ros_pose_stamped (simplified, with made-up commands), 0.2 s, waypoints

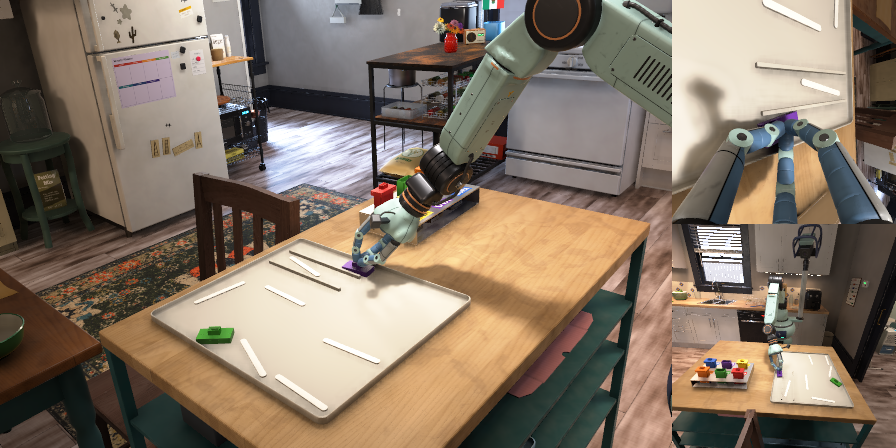R 657 49 38, 56 34 -76, 77 -54 32, 0, tips 0 -6 147, 7 3 148, -4 5 147. Base. Camera -38 828 574, 64 -65 -40, -73 -68 -6
pose: {position: {x: 0.6570, y: 0.0493, z: 0.0382}, orientation: {x: -0.807, y: -0.478, z: -0.347, w: 0.004}}
gripper: {position: 0.0000}
thumb: {thumb_x: 0.0000, thumb_y: -0.0060, thumb_z: 0.1467}
index: {index_x: 0.0069, index_y: 0.0035, index_z: 0.1482}
middle: {middle_x: -0.0037, middle_y: 0.0052, middle_z: 0.1468}
base: {forward: 0.0000, left: 0.0000, turn_left: 0.000}

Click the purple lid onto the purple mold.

pose: {position: {x: 0.6550, y: 0.0499, z: 0.0391}, orientation: {x: -0.808, y: -0.479, z: -0.344, w: 0.007}}
gripper: {position: 0.0006}
thumb: {thumb_x: 0.0000, thumb_y: -0.0030, thumb_z: 0.1447}
index: {index_x: -0.0011, index_y: -0.0005, index_z: 0.1442}
middle: {middle_x: 0.0003, middle_y: 0.0002, middle_z: 0.1438}
base: {forward: -0.0001, left: 0.0001, turn_left: 0.000}
